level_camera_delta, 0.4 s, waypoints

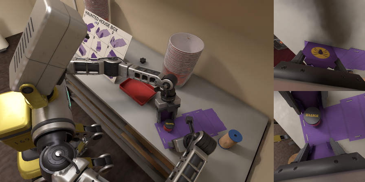R 231 676 250, -10 93 35, 96 -1 29, 67. L 194 676 367, 11 93 -35, 96 -1 29, 74. Base. Camera 716, 5 78 62, 100 -6 0

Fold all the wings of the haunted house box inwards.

R499504502501500501499 L501503499499500500492 B500500500
